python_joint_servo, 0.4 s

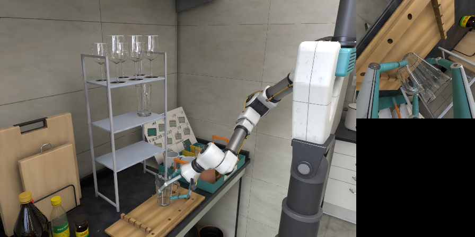R joints 53 20 -115 97 -1 -62 101, 525 80 80, 62 20 -76, 72 22 66, 63, tips 0 -31 198, 35 20 199, -37 21 199. Torso joints 546. Base. Camera -143 823 746, 60 -74 -31, -77 -63 1
arm.servo_j([0.923, 0.356, -2.011, 1.688, -0.021, -1.087, 1.763])
arm.gripper.move(0.063)
arm.move_thumb(0.000, -0.031, 0.198)
arm.move_index(0.035, 0.020, 0.199)
arm.move_middle(-0.037, 0.021, 0.199)
torso.move(0.546)
base.move(0.000, 0.000, 0.000)

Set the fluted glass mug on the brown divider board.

arm.servo_j([0.904, 0.350, -2.008, 1.660, -0.036, -1.075, 1.772])
arm.gripper.move(0.048)
arm.move_thumb(0.000, -0.024, 0.196)
arm.move_index(-0.007, 0.012, 0.187)
arm.move_middle(0.006, 0.013, 0.187)
